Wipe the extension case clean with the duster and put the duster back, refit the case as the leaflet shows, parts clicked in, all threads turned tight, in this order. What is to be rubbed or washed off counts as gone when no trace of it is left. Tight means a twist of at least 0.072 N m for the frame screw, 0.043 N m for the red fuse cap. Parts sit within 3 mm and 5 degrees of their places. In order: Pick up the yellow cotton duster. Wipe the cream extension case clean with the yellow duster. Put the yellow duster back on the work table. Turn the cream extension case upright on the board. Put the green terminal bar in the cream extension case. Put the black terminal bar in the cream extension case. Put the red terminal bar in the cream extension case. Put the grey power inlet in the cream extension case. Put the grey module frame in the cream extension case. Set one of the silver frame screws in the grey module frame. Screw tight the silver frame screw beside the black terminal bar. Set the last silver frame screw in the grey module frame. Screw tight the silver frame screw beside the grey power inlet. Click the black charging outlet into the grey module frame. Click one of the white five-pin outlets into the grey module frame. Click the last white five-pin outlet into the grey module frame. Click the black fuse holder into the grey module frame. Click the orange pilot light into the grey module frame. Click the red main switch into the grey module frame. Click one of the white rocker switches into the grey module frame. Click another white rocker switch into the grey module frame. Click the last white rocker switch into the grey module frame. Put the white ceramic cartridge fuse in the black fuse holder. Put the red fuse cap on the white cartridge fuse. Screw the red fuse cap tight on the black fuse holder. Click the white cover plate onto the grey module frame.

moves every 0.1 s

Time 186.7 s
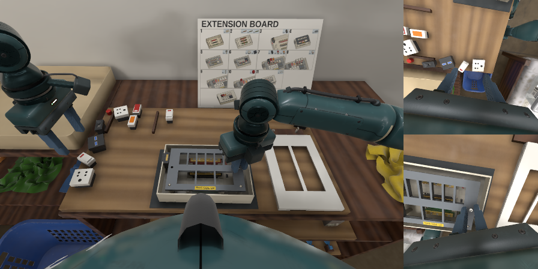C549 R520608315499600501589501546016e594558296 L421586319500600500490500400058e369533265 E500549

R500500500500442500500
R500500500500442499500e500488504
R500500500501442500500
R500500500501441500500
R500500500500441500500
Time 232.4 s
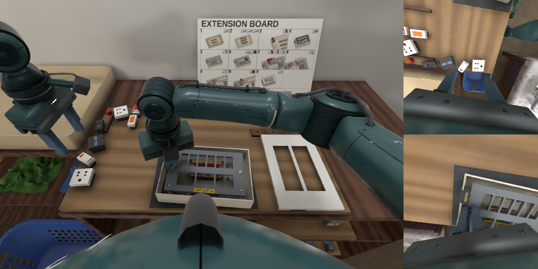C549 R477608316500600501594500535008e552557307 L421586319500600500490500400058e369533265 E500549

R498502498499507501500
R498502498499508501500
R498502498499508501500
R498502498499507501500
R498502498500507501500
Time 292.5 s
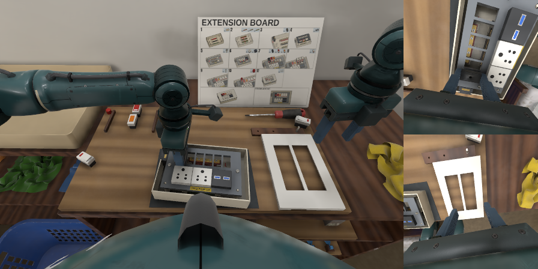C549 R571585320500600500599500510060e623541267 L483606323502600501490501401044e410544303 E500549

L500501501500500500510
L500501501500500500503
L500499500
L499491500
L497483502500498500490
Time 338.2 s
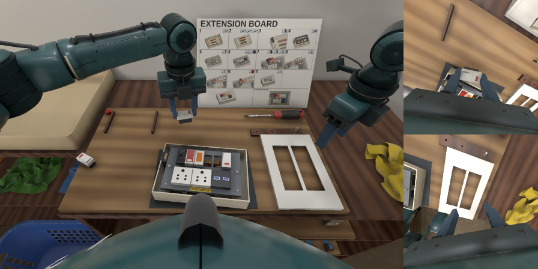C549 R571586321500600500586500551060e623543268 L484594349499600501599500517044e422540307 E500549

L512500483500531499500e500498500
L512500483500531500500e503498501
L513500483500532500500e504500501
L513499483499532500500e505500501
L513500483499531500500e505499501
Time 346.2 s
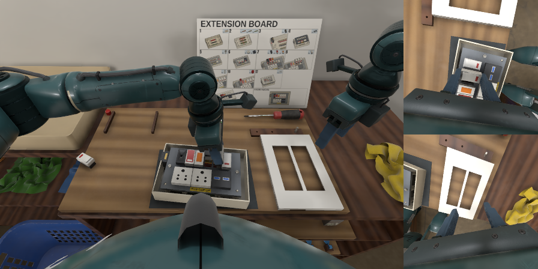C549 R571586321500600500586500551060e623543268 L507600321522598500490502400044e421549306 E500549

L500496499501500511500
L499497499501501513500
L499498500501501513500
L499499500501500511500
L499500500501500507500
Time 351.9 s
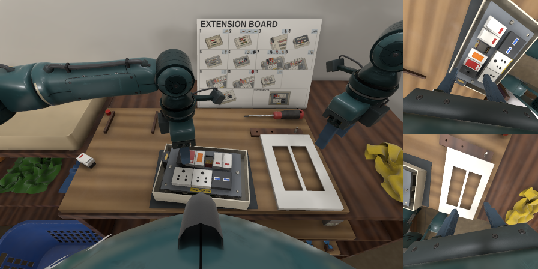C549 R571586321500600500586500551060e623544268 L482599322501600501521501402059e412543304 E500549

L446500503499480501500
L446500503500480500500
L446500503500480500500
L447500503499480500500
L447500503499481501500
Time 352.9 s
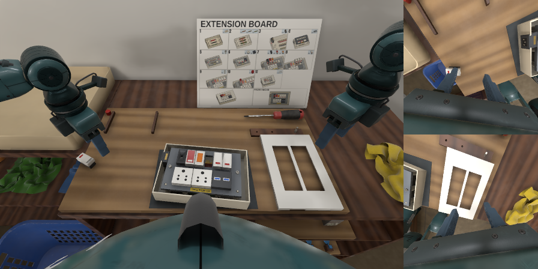C549 R571586321500600500586500551060e623543268 L426598325500600501581500441059e374541273 E500549

L455508503499483501500
L466515502500487500500
L480517501500493500500
L492516501
L499510500
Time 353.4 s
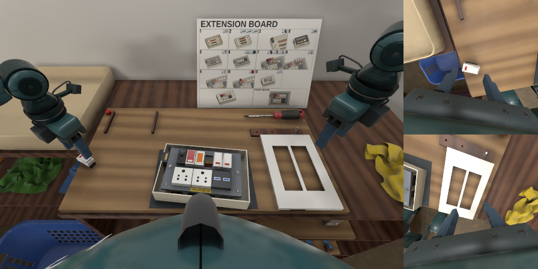C549 R571586321500600500586500551060e623543268 L414605325500600500589500454059e370542265 E500549

hold
L500500500
hold
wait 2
L500506500
L500512500
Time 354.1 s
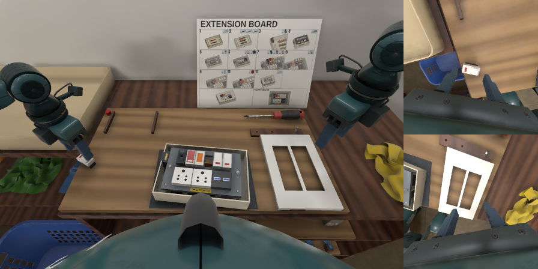C549 R571586321500600500586500551060e623543268 L414607325500600500589500454059e370543265 E500549

L500516500
L500515500
L500514500
L500511500
L501506500
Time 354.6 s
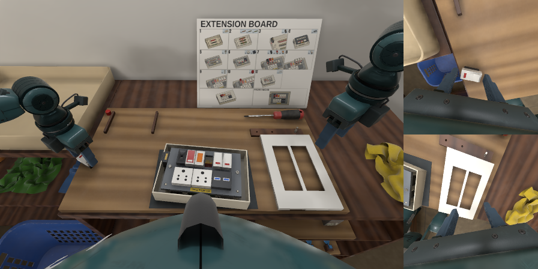C549 R571586321500600500586500551060e623543268 L414614325500600500589500454059e370545266 E500549

hold
hold
L500500500500500500460
L500500500500500500460
L500500500500500500460
L500500500500500500460
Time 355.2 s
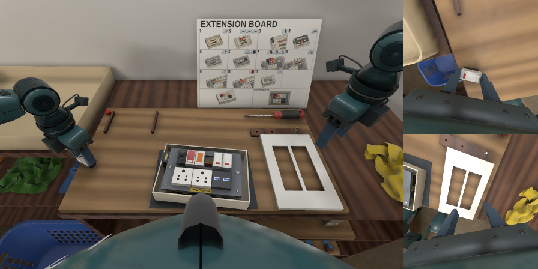C549 R571586321500600500586500551060e623543268 L414614325500600500589500454045e370545266 E500549

L500500500500500500490
L499500500500500500490
L499500500500500500490
L500500500
hold
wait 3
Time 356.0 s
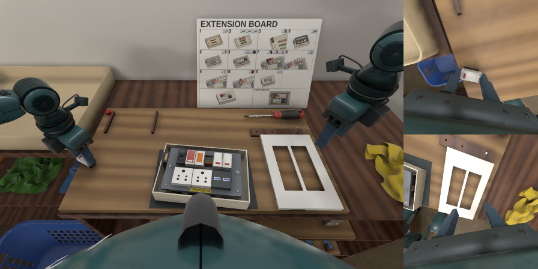C549 R571586321500600500586500551060e623543268 L414614325500600500589500454044e370545266 E500549

L500490500
L500479500e497490497
L500465500
L502458500500499500500
L510461499500493500500
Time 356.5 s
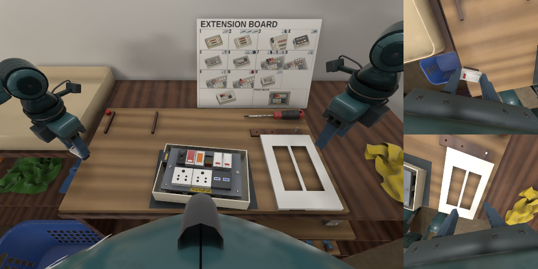C549 R571586321500600500586500551060e623543268 L414602325500600500589500454044e370541265 E500549

L521471498500486500500
L534484498500478500500
L543494498499473500500
L547499498499470500500e519501530
L549500498500468500500e522501531
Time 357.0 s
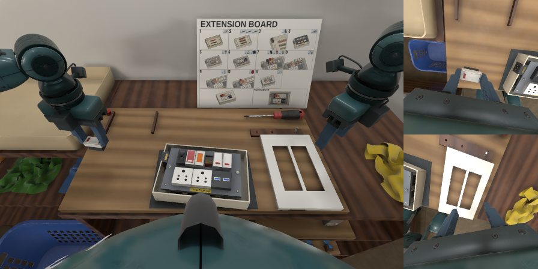C549 R571586321500600500586500551060e623543268 L432594324500600500600500492044e375540275 E500549

L549500498500468500500e524501531
L549501497500468500500
L548500497500468500500
L549499497500468500500
L549500497500468499500
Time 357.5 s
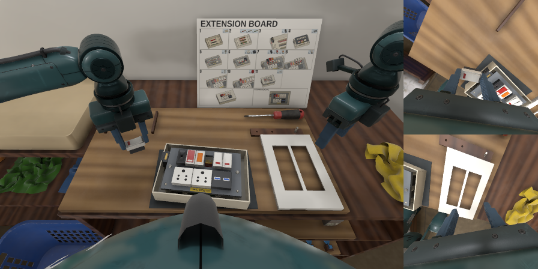C549 R571586321500600500586500551060e623543268 L457593323500600500588500547044e390541291 E500549

L549500498500468500500
L548500498500468500500
L548500497500468500500e539501521
L548500497501468499500e542499519
L548500498501468500500
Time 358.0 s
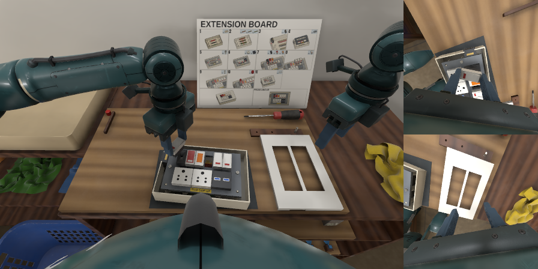C549 R571586321500600500586500551060e623543268 L483594322500600500548500588044e411543304 E500549

L547502498500468500500
L542503498500471499500
L528509498501481499500
L514513499
L504511500500498500500
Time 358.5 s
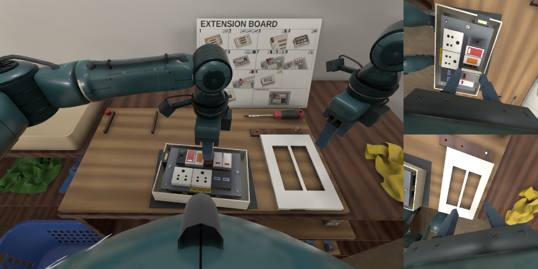C549 R571586321500600500586500551060e623543268 L500597321500600501510499599044e427545308 E500549

hold
hold
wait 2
L500501500
L500503499
L499505499
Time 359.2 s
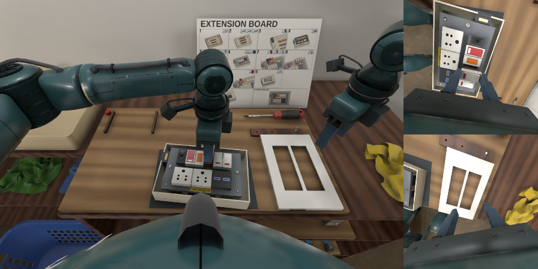C549 R571586321500600500586500551060e623543268 L501599321500600500510500600044e427546308 E500549

L499506499
L500506500
L500506500
L500506500
L500506500
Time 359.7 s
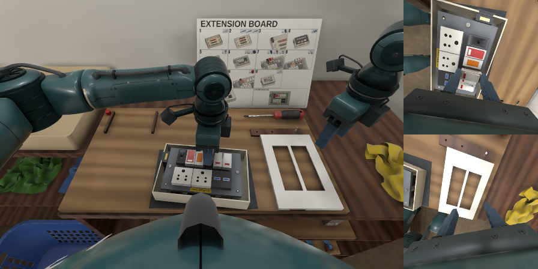C549 R571586321500600500586500551060e623543268 L500602321500600500510500600044e427548307 E500549

L500506500
L500506500
L500506500
L500506500
L500507500
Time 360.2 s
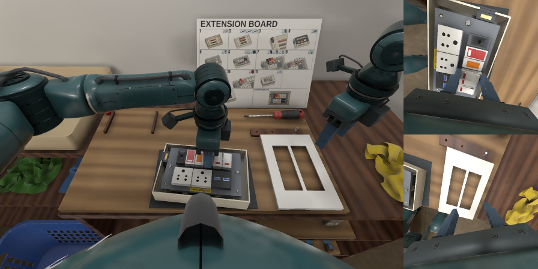C549 R571586321500600500586500551060e623543268 L500604321500600501510499600044e427549307 E500549

L500508500
L500508500
L500507500
L500500500
hold
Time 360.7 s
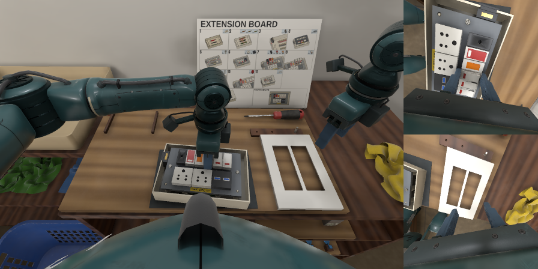C549 R571586321500600500586500551060e623543268 L500606321500600501510499600044e427551307 E500549

hold
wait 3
L500502500
L500505500500499500500
L500507500
L500510500
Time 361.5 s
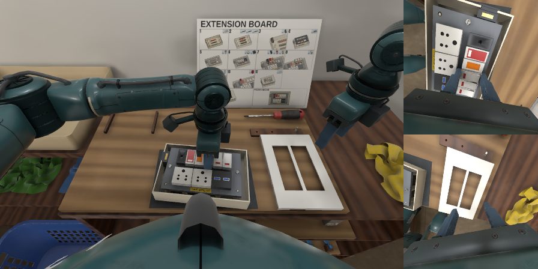C549 R571586321500600500586500551060e623543268 L501606321500600501509499600044e427551307 E500549

L500512500
L500513500
hold
hold
L500504500
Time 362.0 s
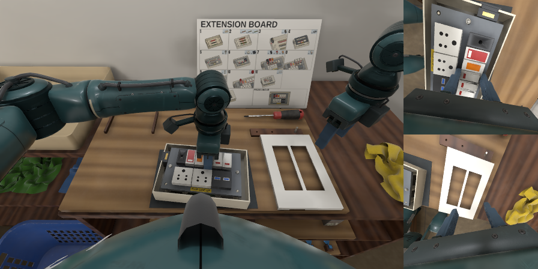C549 R571586321500600500586500551060e623544268 L501608322500600501509499600044e427551307 E500549

L500499500
L500498500
hold
L500498500
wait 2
L500499500
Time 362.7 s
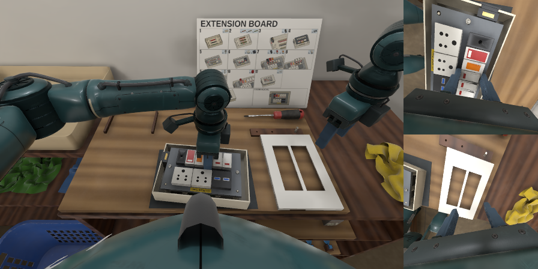C549 R571586321500600500586500551060e623543268 L500607321500600501509499600044e427551307 E500549

L500500501500500500510
L500500501500500500504
R500501501500500500460 L500499500
R500505508 L500492499
R501510517 L499483500
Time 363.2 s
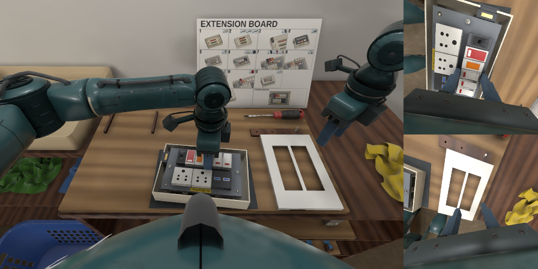C549 R571587323500600500586500551041e623544268 L501605321500600501509499600048e427551307 E500549

R501518529 L496471501
R501523538 L491464500500502500512
R502527544 L477468500500510500500
R502528547 L462478500500518500500e464484493
R502527545 L451488499499523500500
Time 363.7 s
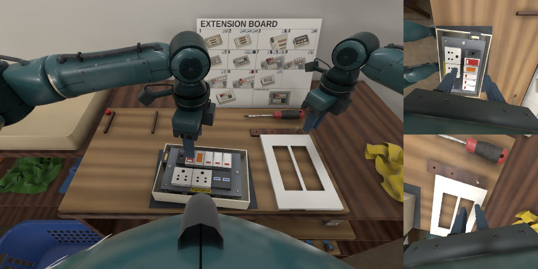C549 R572600344500600500586500551020e614549280 L489591321501600501526499597060e418543306 E500549

R501524540 L447494499499524500500
R501518531500501500500 L446497499500524500500
R501512521 L447497499500524500500
R501505510501500500500 L447497498500524501500
R500502503 L447497499499524501500
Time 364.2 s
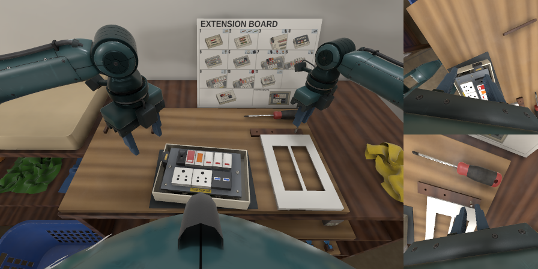C549 R572607355500600500586500551020e606553288 L461589320500600501564499576060e394542294 E500549

L446497499499524501500
L446497499500524500500
L446497499500524500500e467493463
L448497499500524500500
L452497499500522500500
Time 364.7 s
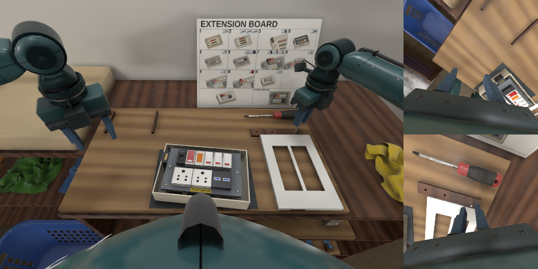C549 R572607356500600500586500551020e606553288 L433587320501600500590499543060e375539275 E500549

L458497499500519500500
L469498500499514501500
L480499500499509501500
L490500500
L496500500500501500500
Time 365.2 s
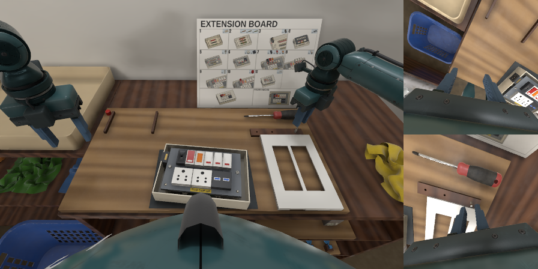C549 R572607356500600500586500551020e606553288 L421586319500600499597500526060e370539266 E500549

hold
hold
hold
R501507501
R501514501
R501517500
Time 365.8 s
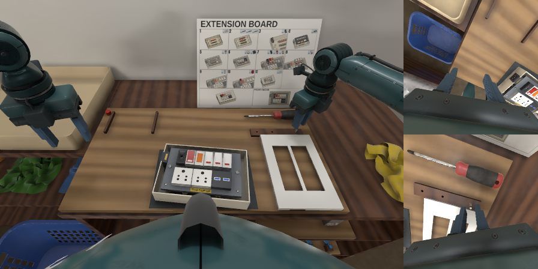C549 R573610356500600500586500551020e605554288 L421586319500600499597500526060e370539265 E500549

R500514500
R500508500
hold
hold
R500500500500500500480
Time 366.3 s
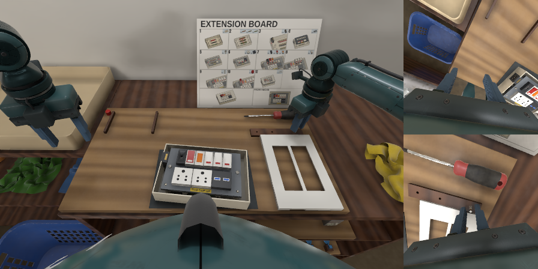C549 R573613356500600500586500551020e605555288 L421586319500600499597500526060e370539266 E500549

hold
hold
hold
hold
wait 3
R500492500
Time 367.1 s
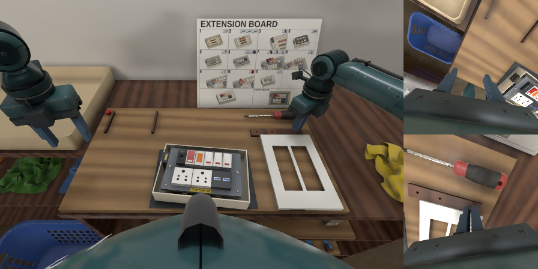C549 R573613356500600500586500551005e605555288 L421586319500600499597500526060e370539266 E500549

R500482500
R500468501e503483503
R498460500500499500500e503481503
R487460495500496500500
R473467490500492500500
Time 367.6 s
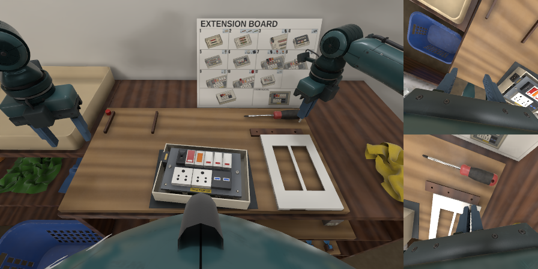C549 R571598355500600500585500553005e606549289 L421586319500600499597500526060e370539266 E500549

R460480486499488499500
R453493483499486500500
R449500481500485500500
R449501481500485500500
R449501481499484500500
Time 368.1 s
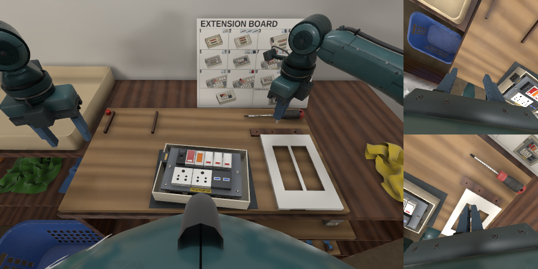C549 R547593346501600500570499572005e600549294 L421586319500600499597500526060e370539266 E500549

R449501481499485501500e478501515 L500500500
R450500481500485501500
R450499481500485501500
R449500482500484500500
R449500482500485500500
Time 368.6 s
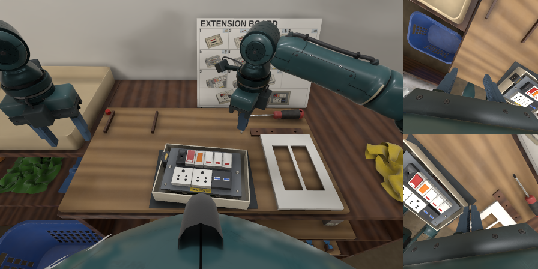C549 R521593336501600500547500588005e586550302 L421586319500600499597500526060e370539266 E500549

R449500481500485500500
R449500481500485501500
R449500481500485501500
R450500482500485501500
R454501483500486500500e463497506
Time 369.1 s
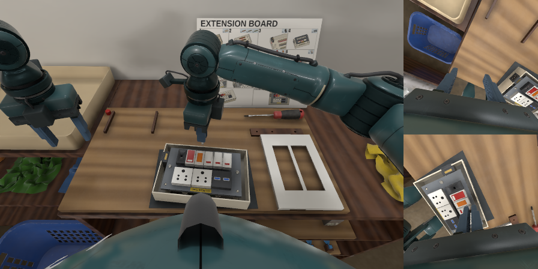C549 R494593326500600500521500598005e566551308 L421586319500600499597500526060e370539266 E500549

R462503486500488500500e467497504
R476508491500492500500e479501501
R488512496
R496509499
hold
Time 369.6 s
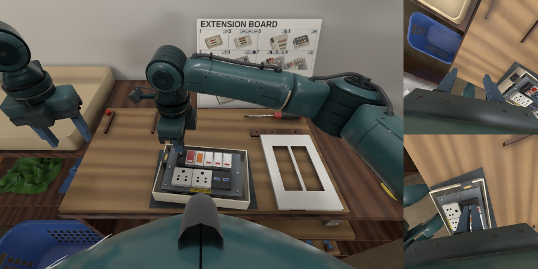C549 R483597322501600500510500600005e556552309 L421586319500600499597500526060e370539266 E500549

hold
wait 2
R501501500
R501503499500499501500
R501505499
R501506500
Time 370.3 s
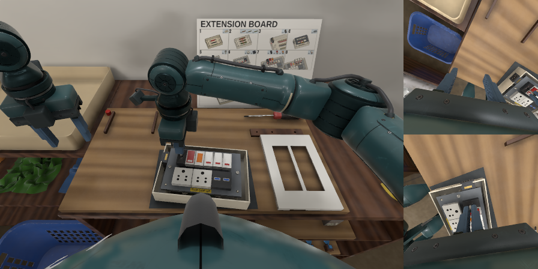C549 R483598322500600500509500600005e556553308 L421586319500600499597500526060e370539266 E500549

R501506501
R500507500
R500507500
R500500500
hold
